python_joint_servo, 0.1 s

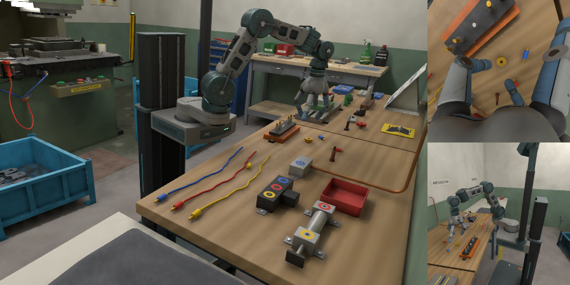R joints 7 -68 22 92 0 66 41, 423 335 125, 0 0 -100, 94 34 0, 45, tips 0 -32 157, 124 0 138, 0 31 157, -124 0 138. Torso joints 576. Base. Camera 1023 -812 492, -66 65 -39, 68 73 5
arm.servo_j([0.126, -1.185, 0.376, 1.607, -0.009, 1.157, 0.719])
arm.gripper.move(0.045)
arm.move_thumb(0.000, -0.032, 0.157)
arm.move_index(0.124, 0.000, 0.138)
arm.move_middle(0.000, 0.031, 0.157)
arm.move_ring(-0.124, 0.000, 0.138)
torso.move(0.576)
base.move(0.000, 0.000, 0.000)

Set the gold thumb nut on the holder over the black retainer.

arm.servo_j([0.127, -1.168, 0.408, 1.589, -0.008, 1.144, 0.622])
arm.gripper.move(0.046)
arm.move_thumb(0.000, -0.033, 0.157)
arm.move_index(0.124, 0.000, 0.139)
arm.move_middle(0.000, 0.032, 0.157)
arm.move_ring(-0.124, 0.000, 0.137)
